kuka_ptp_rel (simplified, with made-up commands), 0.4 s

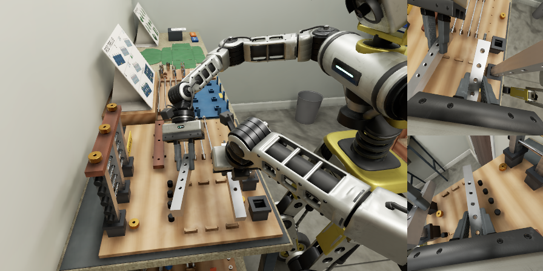R joints 82 24 -95 75 -60 47 -38, 523 34 936, 2 71 -70, 96 -21 -19, 24. L joints 78 53 -80 112 -79 65 -36, 412 103 971, 1 -53 -85, -100 0 -1, 24. Torso joints 421. Base. Camera 538 584 1419, -10 -82 -57, -99 12 -1

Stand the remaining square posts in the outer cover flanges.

R: PTP_REL {A1 1.29, A2 3.99, A3 -1.34, A4 2.35, A5 3.42, A6 0.62, A7 13.74}
R: GRIP(0.2)
L: PTP_REL {A1 -7.58, A2 8.95, A3 7.59, A4 1.78, A5 15.74, A6 -8.02, A7 -14.27}
L: GRIP(0.0)
